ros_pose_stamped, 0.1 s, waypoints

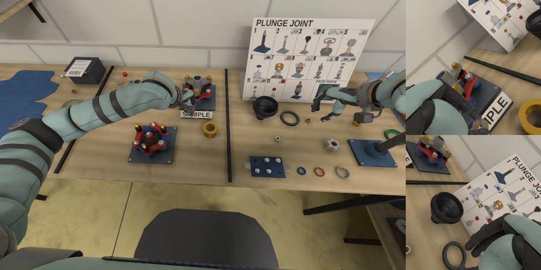R 459 -323 163, 0 0 -100, 94 34 0, 25, tips 13 21 105, 18 58 106, 4 58 105. L 505 66 96, -3 -18 -98, -97 24 -1, 6, tips 13 -26 104, 13 -51 105, 6 -37 54. Base. Camera 139 3 541, 52 4 -86, 6 -100 -1
right_pose: {position: {x: 0.4595, y: -0.3228, z: 0.1625}, orientation: {x: -0.575, y: -0.818, z: 0.000, w: 0.001}}
right_gripper: {position: 0.0248}
right_thumb: {thumb_x: 0.0126, thumb_y: 0.0206, thumb_z: 0.1048}
right_index: {index_x: 0.0176, index_y: 0.0580, index_z: 0.1057}
right_middle: {middle_x: 0.0039, middle_y: 0.0579, middle_z: 0.1052}
left_pose: {position: {x: 0.5049, y: 0.0655, z: 0.0958}, orientation: {x: 0.615, y: -0.783, z: 0.061, w: 0.070}}
left_gripper: {position: 0.0059}
left_thumb: {thumb_x: 0.0128, thumb_y: -0.0256, thumb_z: 0.1038}
left_index: {index_x: 0.0131, index_y: -0.0510, index_z: 0.1050}
left_middle: {middle_x: 0.0056, middle_y: -0.0371, middle_z: 0.0542}
base: {forward: 0.0000, left: 0.0000, turn_left: 0.000}

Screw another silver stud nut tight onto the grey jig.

right_pose: {position: {x: 0.4597, y: -0.3226, z: 0.1634}, orientation: {x: -0.575, y: -0.818, z: 0.000, w: 0.000}}
right_gripper: {position: 0.0255}
right_thumb: {thumb_x: 0.0127, thumb_y: 0.0204, thumb_z: 0.1051}
right_index: {index_x: 0.0177, index_y: 0.0582, index_z: 0.1059}
right_middle: {middle_x: 0.0040, middle_y: 0.0580, middle_z: 0.1051}
left_pose: {position: {x: 0.4871, y: 0.1475, z: 0.1115}, orientation: {x: 0.546, y: -0.833, z: 0.052, w: 0.080}}
left_gripper: {position: 0.0000}
left_thumb: {thumb_x: 0.0135, thumb_y: -0.0316, thumb_z: 0.1022}
left_index: {index_x: 0.0138, index_y: -0.0459, index_z: 0.1037}
left_middle: {middle_x: 0.0056, middle_y: -0.0371, middle_z: 0.0540}
base: {forward: -0.0001, left: -0.0002, turn_left: 0.000}
